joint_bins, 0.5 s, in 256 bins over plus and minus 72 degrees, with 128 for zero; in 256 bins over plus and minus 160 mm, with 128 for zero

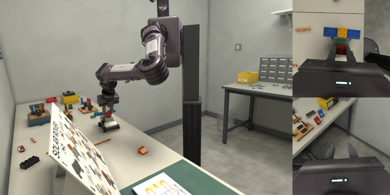R joints 75 101 -115 125 0 -25 -94, 457 -388 969, 77 0 -64, 0 -100 0, 42. L joints -27 58 6 126 -62 -24 -125, 356 247 900, 30 -32 -90, -73 -69 0, 30. Torso joints 807. Base. Camera -128 1164 1233, 25 -94 -25, -97 -25 -6

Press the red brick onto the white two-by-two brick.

128 128 128 128 128 128 128 96 126 128 129 128 129 128 127 0 128 128 128 128
